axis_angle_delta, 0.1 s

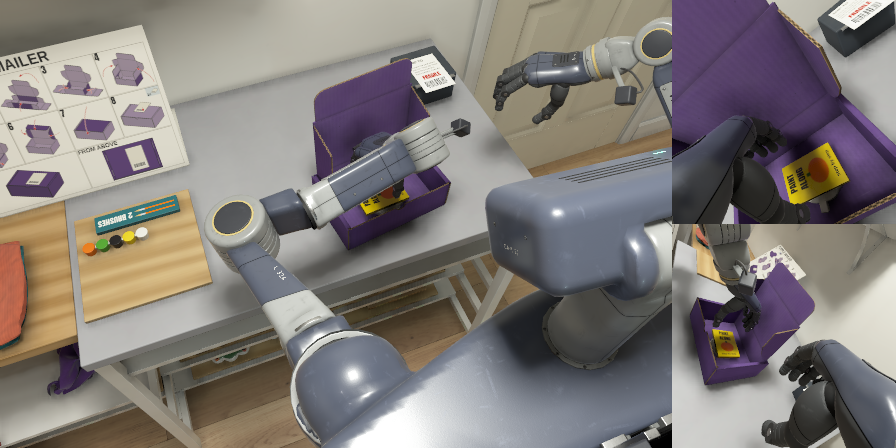R 486 -275 1016, 15 21 -97, 58 77 26, 58, tips 15 10 124, 21 83 125, 4 83 125, -12 84 122, -27 86 109. L 521 -30 897, 1 0 -100, -99 -14 -1, 75, tips 15 -2 124, 21 -92 125, 4 -92 125, -13 -92 121, -27 -94 108. Base. Camera -72 270 1715, 53 -17 -83, -34 -94 -2

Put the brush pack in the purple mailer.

right position: 0.0 0.1 0.0; rotation: -0.99 0.11 0.01 0.1; gripper: 5.8; index: 0.0 -0.1 0.0; middle: 0.0 0.0 0.0; ring: 0.0 0.0 0.0; little: 0.0 0.0 0.0
left position: -3.5 2.9 2.0; rotation: -0.62 0.78 0.08 0.2; gripper: 7.4; index: 0.0 0.0 0.0; middle: 0.0 0.0 0.0; ring: 0.0 0.0 0.0; little: 0.0 0.0 0.0
base: 0.0 0.0 0.0
